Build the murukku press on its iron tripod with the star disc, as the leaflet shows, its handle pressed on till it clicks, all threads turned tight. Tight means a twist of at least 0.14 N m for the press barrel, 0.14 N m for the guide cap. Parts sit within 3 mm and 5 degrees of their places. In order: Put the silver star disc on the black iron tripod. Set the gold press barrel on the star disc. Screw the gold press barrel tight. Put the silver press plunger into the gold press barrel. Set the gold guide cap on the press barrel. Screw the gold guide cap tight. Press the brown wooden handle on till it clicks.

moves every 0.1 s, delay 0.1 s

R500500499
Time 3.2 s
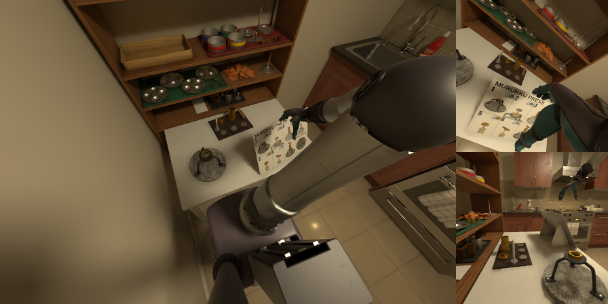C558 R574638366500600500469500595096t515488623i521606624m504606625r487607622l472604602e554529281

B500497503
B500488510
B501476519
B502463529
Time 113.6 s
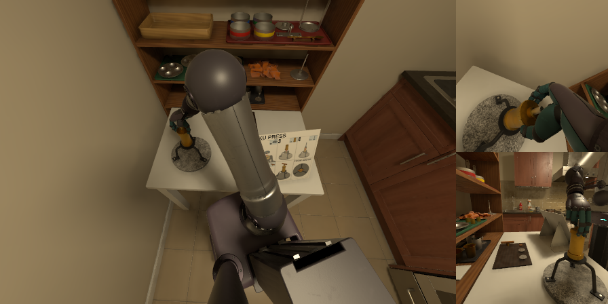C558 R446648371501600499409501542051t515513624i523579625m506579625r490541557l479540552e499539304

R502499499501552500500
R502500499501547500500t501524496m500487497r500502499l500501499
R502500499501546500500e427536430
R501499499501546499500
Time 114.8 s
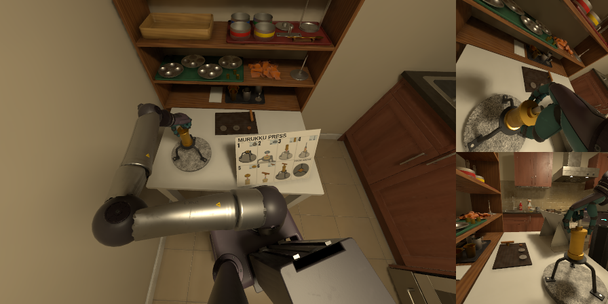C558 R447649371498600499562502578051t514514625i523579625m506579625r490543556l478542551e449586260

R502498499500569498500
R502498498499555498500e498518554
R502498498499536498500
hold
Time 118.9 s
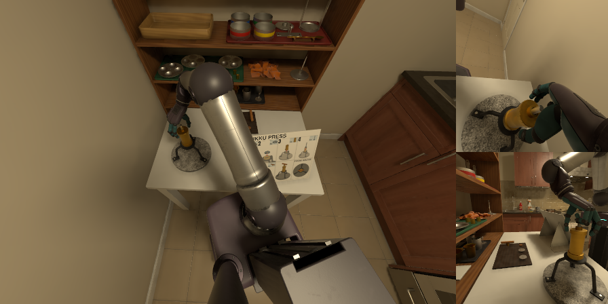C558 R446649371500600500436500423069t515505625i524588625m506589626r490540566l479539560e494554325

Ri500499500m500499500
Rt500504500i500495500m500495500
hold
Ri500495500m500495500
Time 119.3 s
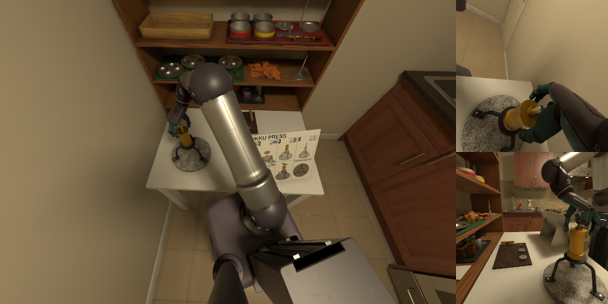C558 R446649371500600500436500423064t515507625i524585625m506586626r490540566l479539560e494555325

Rt500503500i500495500m500495500
Rt500503500i500495500m500495500
Rt500504500i500495500m500494500
Rt500504500i500501500m501500499
Rt500501500i500499500m500499499
Rt501509499i500495499m500494498r500500499l500500499
Rt501518498i499489499m500489498r500500497l500500497
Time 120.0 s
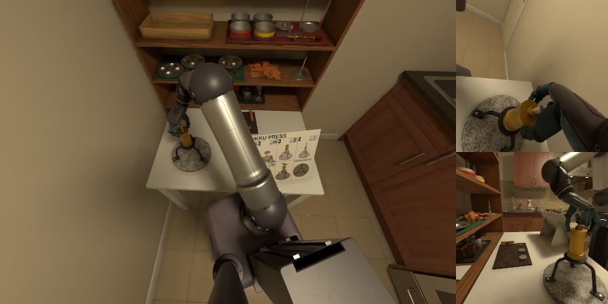C558 R446649371500600500436500423055t515511625i524581625m506581625r490540566l479539559e494555325

Rt502522496i499487498m500487497
Rr500500497l501500497
R502499500500510500500t502523496i499487498m500486497r500500497l501501498
R502499500500526500500l501501498
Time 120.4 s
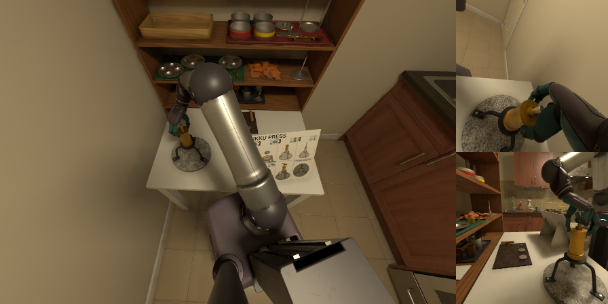C558 R446649371500600500436500423051t515513624i524579625m506579625r490540562l479539556e494555325

R502498500501546500500r500500497l500500498
R502498499501561500500l500500498e512468465
R502499499501571500500r500501497l500500498
R502499499500575500500
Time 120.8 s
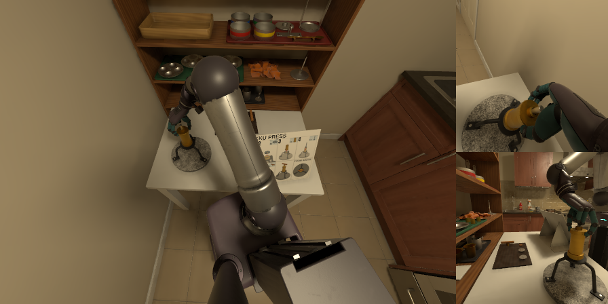C558 R446649371500600500405500470051t515513624i525578625m506579625r490540559l479540553e498546316

R502498499500577500500l500501498
R503499499500578500500e497476448
R503499499501572500500m499488497r499501499
R503499499501562500500
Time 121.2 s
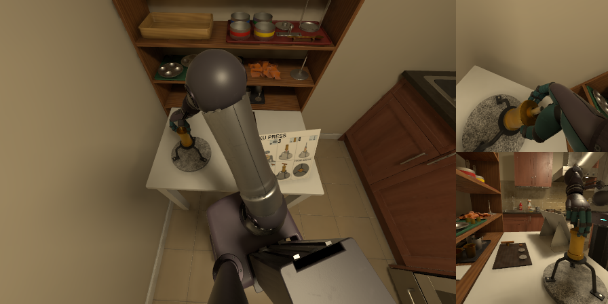C558 R446649371501600499408501540051t515513624i525578625m506578625r490541557l478541551e499539305

R503499499501553500500
R503500499501548500500m500487497r500502499l500501500
R502500498501546500500e427534429
R502499498501546499500
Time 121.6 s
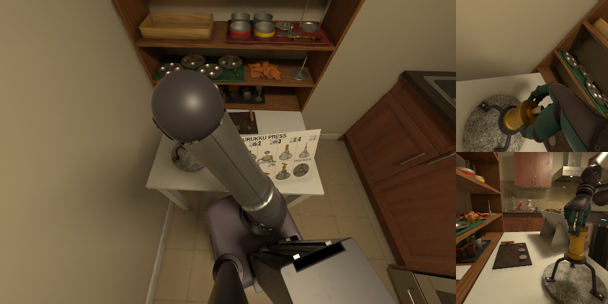C558 R447649371500600498446501584051t516513624i525579625m506579625r490542556l478541551e490538290

R501498498501547499500
R501498498501550499500
R501497498502555499500
R500497498501561499500t499523496
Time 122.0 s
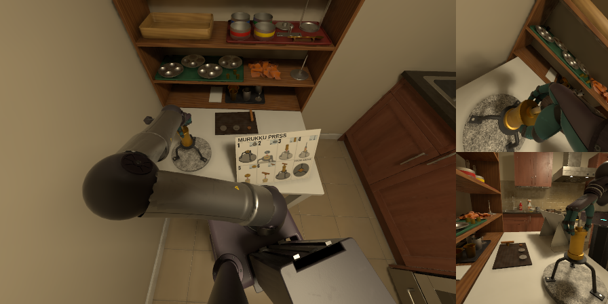C558 R447649371499600498494502600051t517513624i525579625m506578625r490543556l478542551e465556268

R500498498501567498500
R501498499501573498500e465587512
R501498499501576498500
R502498499501575499500
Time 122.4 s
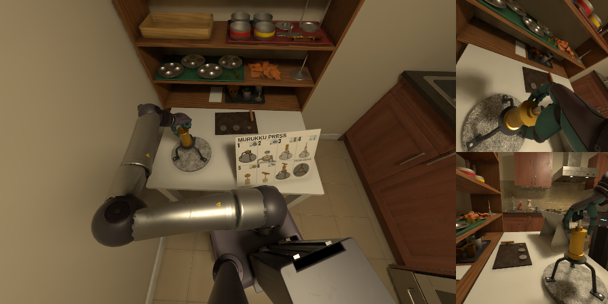C558 R447649371499600499560501580051t515513624i524578625m506579625r490543556l478542551e449585260

R502498498500569499500e492530560
R502498498500557499500
R502498498499538499500
hold
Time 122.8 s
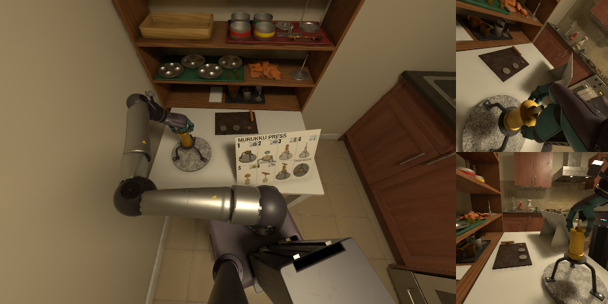C558 R447649371500600501598500521051t514513624i524578625m506579625r490543556l478542551e445598275

hold
R501498499
hold
hold
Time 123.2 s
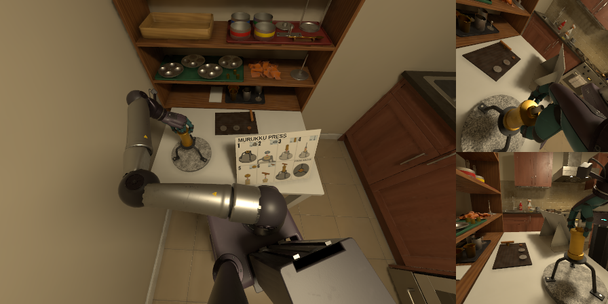C558 R447649371500600500600500509051t515513624i525578625m506579625r490543556l478542551e445599281

R501498499500502500500t501514498i499492499m500492498
R501499499t500502500i500499500m500499500
R501499499500498500500t500498500i500502500m500502500
R501499499500489500500t500497500i500504500m500504500
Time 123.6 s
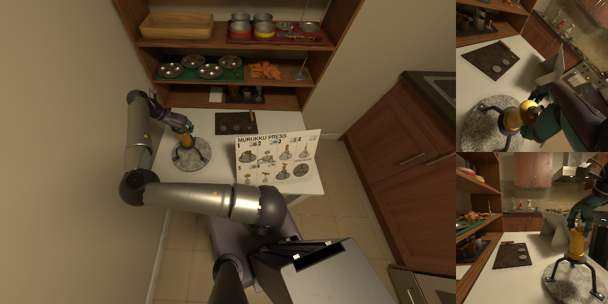C558 R447649371501600500600499508053t515511624i525579625m506580626r490543556l478542551e445599281

R501499499500475501500t500493500i500508500m500508500r500499501l500499501
R501499499500460501500t500493500i499508500m500508500r500500503l500500503e499495459
R501499499500446501500t500496500r500499504l501498505
R501499499501435500500i499502500m500502500r500497505l500499503
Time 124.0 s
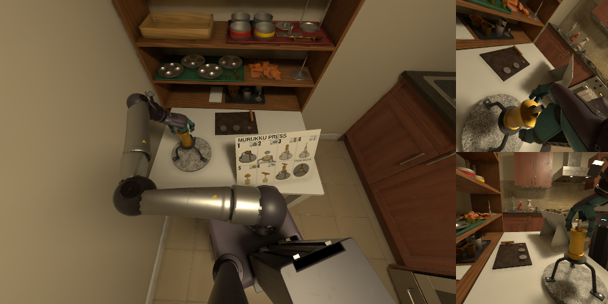C558 R447649371499600499594501535068t515505624i524588625m506588626r490543558l478541553e445598275

R502499499501429500500r500497504l501498505
R502499499502427499500r500498504e523441463
R503499499502429499500t500501500r500500502
R503500499502432500500r500500502e545407509
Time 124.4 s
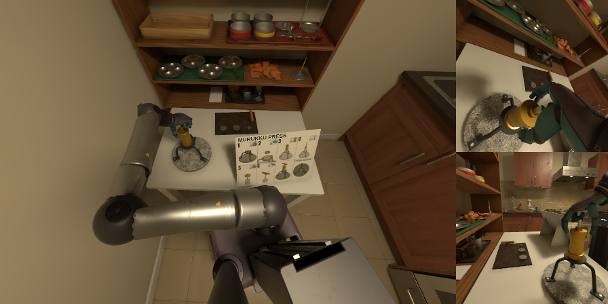C558 R446649371499600498545502589069t515505624i524589625m506589626r490539564l479539558e449586261

R503500499502438500500l500500501
R503499499502445500500r500500502
R502498499502450500500r500501501
R501497499502453501500
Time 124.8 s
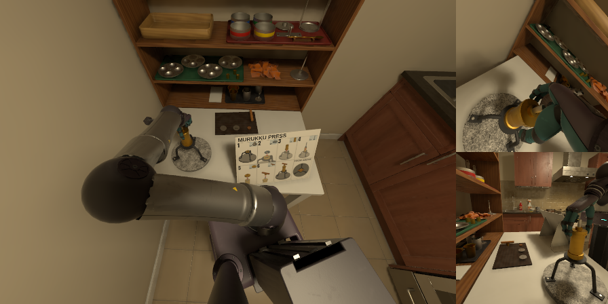C558 R447650371501600498481502598069t515505624i524589625m506589626r490540566l478539560e463558267

R500495499502455502500
R500493500502456502500e572466563
R500492500502456502500e557481552
R499493500501449501500
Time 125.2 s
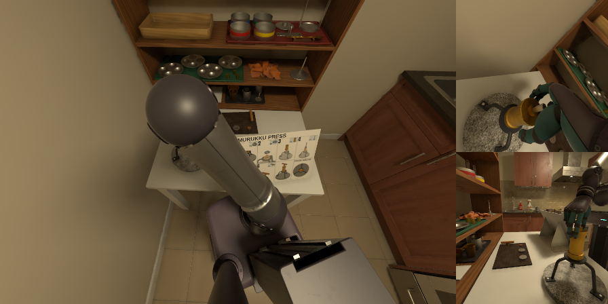C558 R447650371501600499438502578069t515505624i524589625m506589626r490540566l478539560e488539289

R499495500500439502500
R500496501500431502500
R502497501499427502500e506522551
R503498500499425502500
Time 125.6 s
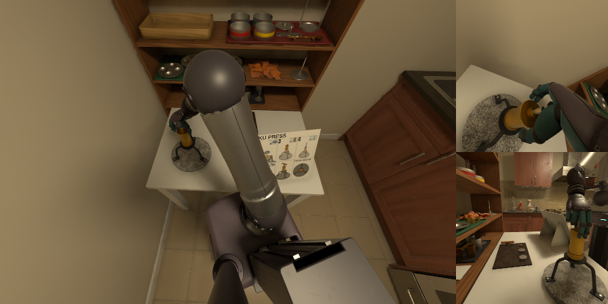C558 R446649371502600500403502525069t515505624i524589625m506589626r490540566l478539560e498539304

R504499499499425501500
R504500499499430501500
R505500500498437500500e486536537
R504500500498454500500
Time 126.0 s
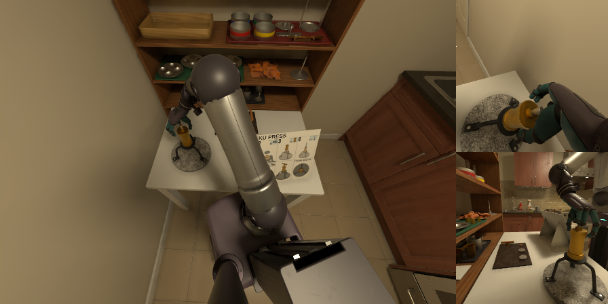C558 R446649371500600501413501450069t515505624i524589625m506589626r490540566l478539560e498547318

hold
hold
hold
hold
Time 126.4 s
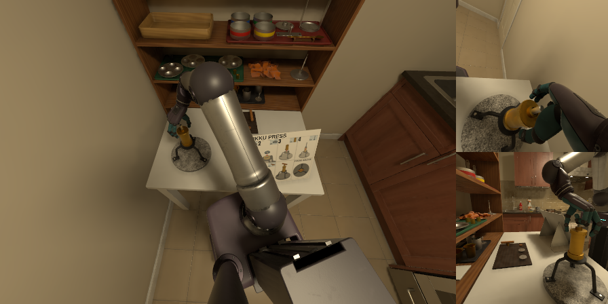C558 R446649371500600500433500426069t515505624i524589625m506589626r490540566l478539560e495554324

hold
Rt500504500i500496500m500497500
Rt500505500i500495500m500495500
Rt500505500i500495500m500495500
Rt500505500i500495500m500495500
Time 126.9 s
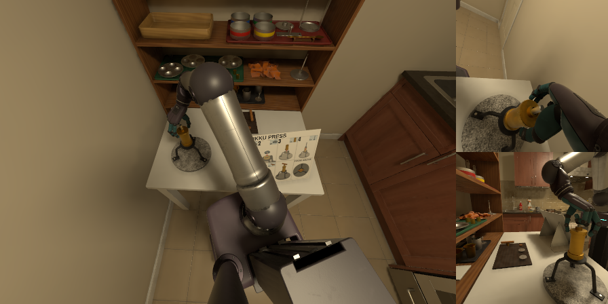C558 R446649371500600500433500425061t515509624i523585625m506585626r490540566l478539560e494554325

Rt500505500i500495500m500495500
Rt500504500i500495500m500495500
Rt500499500i501500500m500494499
Rt500507500i500497500m500497499
Rt501516498i499493499m500494498r500500497l501500497
R502499500t502525496i499489499m500490498
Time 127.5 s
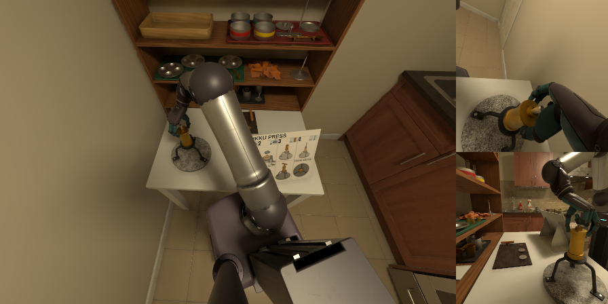C558 R446649371500600500433500425054t515511624i524581625m506580626r490540566l478539560e494554325

R502499499500501500500i499489499m500489498r500500497
R501499499500513500500t502524495i499487498m500487497r500500497l501500497
R501499499500530500500t502524496
R501499499501548500500r500500497
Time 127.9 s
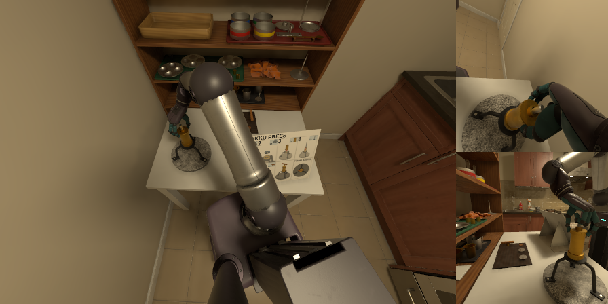C558 R446649371500600500429500430051t515514624i524580625m506580625r490540561l479539556e495552323

R501498499501562500500r500500497l500500498e512467464
R501498499501571500500
R502498499500575500500
R502498499500576501500i498489499m500489498r500501498l500501498e502472450
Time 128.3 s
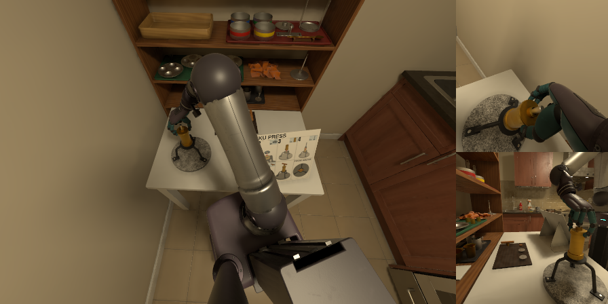C558 R446649371501600500403501476051t515513624i524579625m506579625r490540559l479539553e498545315

R502499499500576501500
R503499499501569500500
R502499499501560500500r499501499l500501499
R502499499501551500500
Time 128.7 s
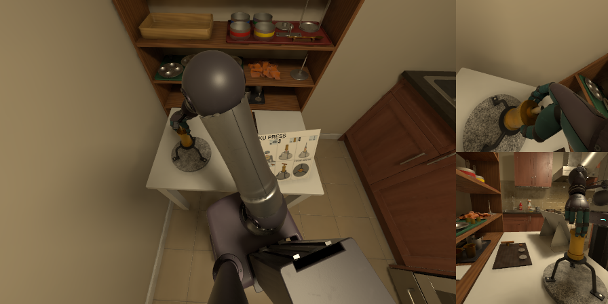C558 R446649371501600499416501554051t515514624i524579625m506580626r491541557l479540552e497538300

R502500499501546500500e438522437
R502500499501545499500i499487498m500487497r500502499l500501500
R501499499501545499500
R500498499501547499500
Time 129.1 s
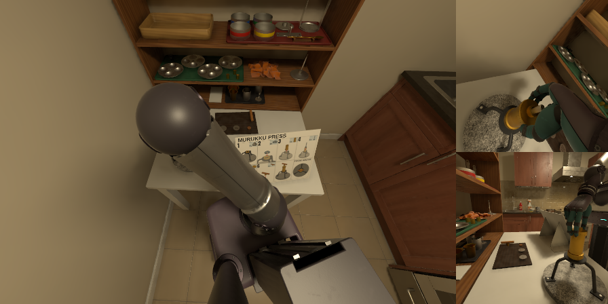C558 R447649371500600498455501589051t516514625i524580625m506580625r490542556l478541551e482541283

R500498499501551499500
R500498499501557499500
R500498499501563498500t499524495m500489497
R500498499501569498500e456600493
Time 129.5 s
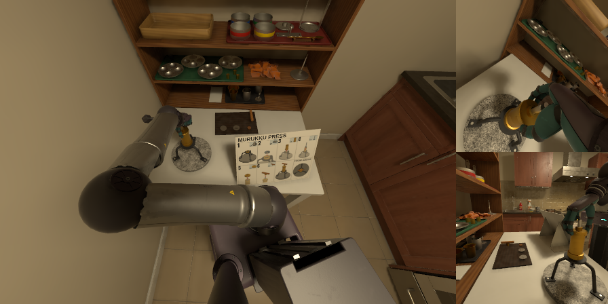C558 R447649371499600498506502600051t516514625i524579625m506579625r490543556l478542551e458565263

R501498499501574498500
R502498499501577498500
R502498498500574497500t506524496i498489499m499487498e487543556
R503498498499568498500t509524496m499487497
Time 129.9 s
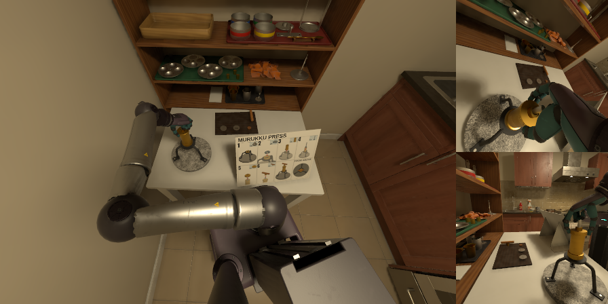C558 R446649372498600500573502569051t510514624i525579625m507580625r490543556l478542551e447592263

R503498497499552498500
R503499497499533498500t513524496m499486497
hold
Rt514525496i497489498
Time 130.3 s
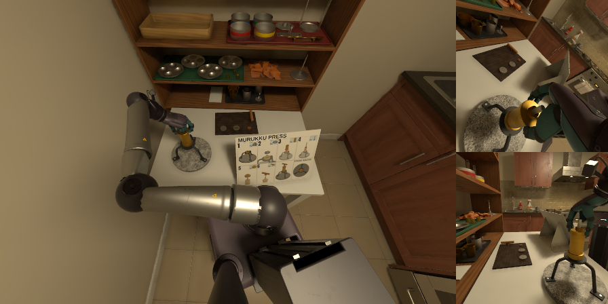C558 R447649371500600501599500513050t509514624i525579626m507580626r490543556l478542551e445599279

hold
hold
Rt514524496m499489497
Rt507511499i498494499m499495499
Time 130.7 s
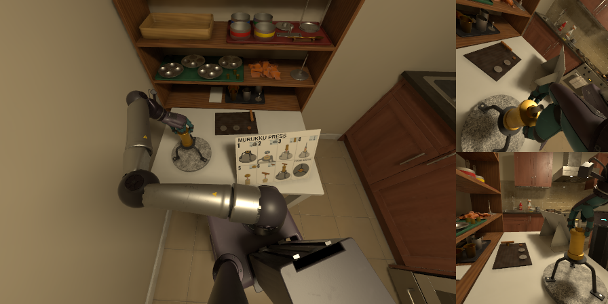C558 R447649371501600500599499511051t510514624i525579625m506579625r490543556l478542551e445599281

Rt499500500i500501500m500501500
Rt500498500i500502500m500502500
Rt500496500i500504500m500504500
Rt503490500i500510500m500511500r500498502l500499502
Rt505490500i499509500m500508500r500499504l500499503
Rt504495500i499505500r500497505l501498506
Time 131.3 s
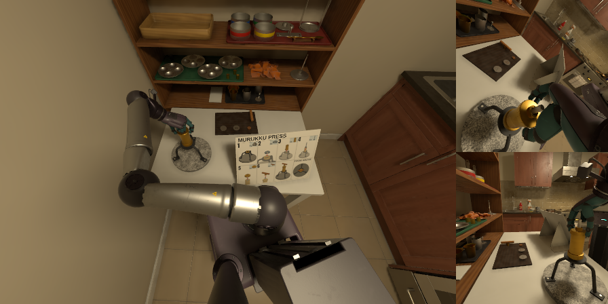C558 R447649371501600500600499510062t510508624i525585625m506585626r490542556l478542551e445599281

Rt503500500i499501500r500499506l500499504
Rl500500503
Rr500500504l500500502
Rr500500502
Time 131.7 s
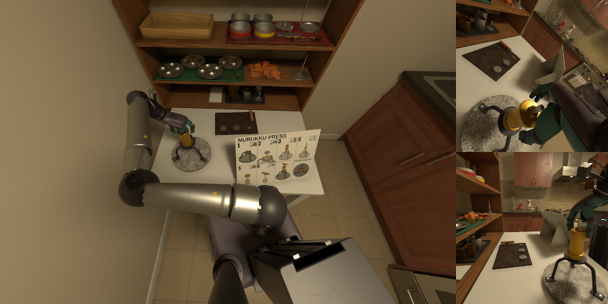C558 R447649371501600500600499509071t514503624i524590625m506590626r490540563l478540557e445599281

Rr500500502
Rt501500500l501500501
hold
Rt501502500i500499500m500499500l501499501
R501490500t500513500i500488500m500488500
R501476500t500513500
R502461500t500511500i500489500m500489500e504484502
